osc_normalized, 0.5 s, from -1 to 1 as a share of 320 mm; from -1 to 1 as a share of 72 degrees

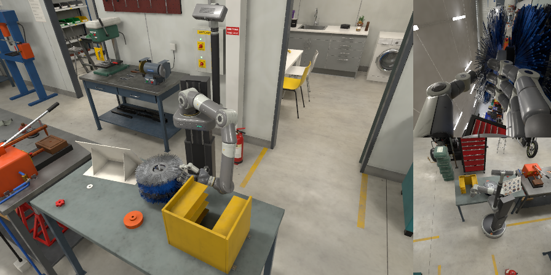R 478 62 201, 3 -96 28, 1 -28 -96, 19, tips 0 -24 176, 30 19 177, 0 19 177, -30 19 177. Base. Camera 1552 553 1192, -80 -24 -55, -26 96 -4

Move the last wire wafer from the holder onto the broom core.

[0.001, 0.007, -0.011, 0.179, 0.003, -0.006, 0.96, 0.000, 0.000, 0.000, 0.000, 0.000, 0.000, 0.000, 0.000, 0.000, 0.000, 0.000, 0.000, 0.000, 0.000, 0.000]
